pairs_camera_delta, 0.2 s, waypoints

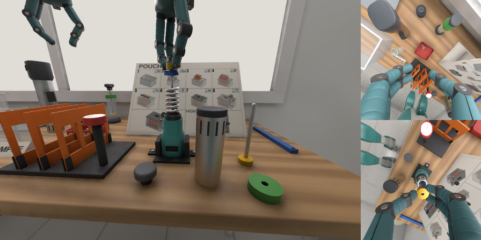R -15 -124 251, 0 97 26, -49 -22 84, 15, tips 0 -15 145, 12 17 147, -12 17 146. L -347 -236 350, 1 96 26, 85 -14 51, 32, tips 0 25 146, 12 -24 147, -12 -24 146. Base. Camera 165, 0 -97 -26

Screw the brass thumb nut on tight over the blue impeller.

R: position x=+0 y=+0 z=-1 rotation rx=+0.0 ry=+27.7 rz=+6.9 grip=-15 thumb thumb_x=+0 thumb_y=+9 thumb_z=-3 index index_x=+0 index_y=-10 index_z=-4 middle middle_x=+0 middle_y=-9 middle_z=-3 | L: position x=+0 y=+0 z=+0 grip=+1 thumb thumb_x=+0 thumb_y=+0 thumb_z=-1 index index_x=+0 index_y=-1 index_z=+0 middle middle_x=+0 middle_y=+0 middle_z=+0 | base forward=+0 left=+0 turn_left=+0.0
